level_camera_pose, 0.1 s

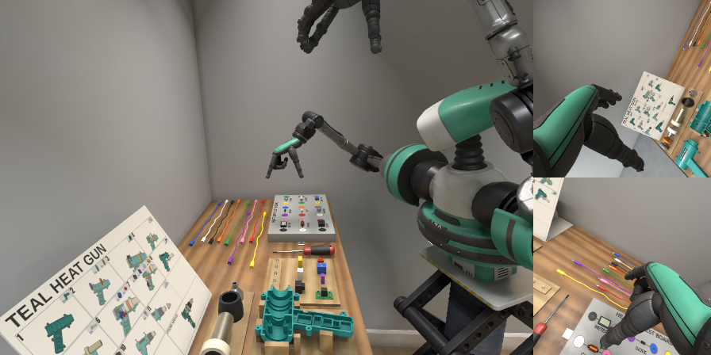R 48 299 1082, -3 97 -24, -100 -2 4, 72, tips 15 -12 123, 15 106 124, 6 44 75, -10 40 66, -22 39 60. L 125 -62 567, -29 92 -26, 85 12 -51, 96, tips 15 12 123, 21 -106 124, 4 -106 125, -13 -107 122, -28 -104 102. Base. Camera 536, -1 27 96, 100 5 0
R512575521497597476400498504072t500500500i500500500m500500500r500500500l500500500 L531484392471592474585512449096t500500500i500500500m500500500r500500500l500500500 B500500500

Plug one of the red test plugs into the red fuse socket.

R506580518495596471401498510072l500501501
